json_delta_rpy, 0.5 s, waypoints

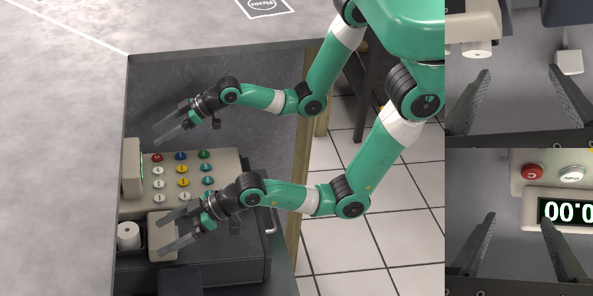R 530 -190 1031, 84 1 -54, 0 100 3, 62. L 535 199 1031, 84 0 -54, 0 100 0, 80. Camera 510 1126 2066, -10 -76 -64, -99 12 0

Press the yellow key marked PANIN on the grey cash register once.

{"right": {"position": {"x": -42.8, "y": 89.3, "z": -16.2}, "rotation": {"roll": 15.8, "pitch": 2.7, "yaw": 0.0}, "grip": 0.00}, "left": {"position": {"x": -0.3, "y": 0.1, "z": -0.1}}}
